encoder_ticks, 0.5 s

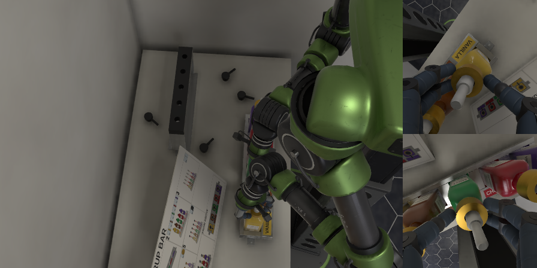R joints -68 -19 117 8 -69 164, 181 55 193, -1 -16 -99, -11 -98 16, 36, tips 0 -27 145, 12 25 147, -12 26 147. L joints -35 -48 131 -32 -87 -99, 145 225 193, -22 0 -97, 67 73 -16, 35, tips 0 26 145, 12 -26 147, -12 -26 147. Torso joints 837. Base. Camera 176 617 1548, 13 -39 -91, -96 -29 -1
1269,1835,3381,2138,1265,3910,36,0,-27,145,12,25,147,-12,26,147,1653,1504,3539,1684,1057,920,35,0,26,145,12,-26,147,-12,-26,147,837,0,0,2048

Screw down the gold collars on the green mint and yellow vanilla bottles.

1322,1870,3354,2389,1013,3248,40,0,-30,145,12,28,147,-12,28,147,1972,1559,3524,1781,804,1309,40,0,30,145,12,-28,147,-12,-28,146,837,0,0,2048
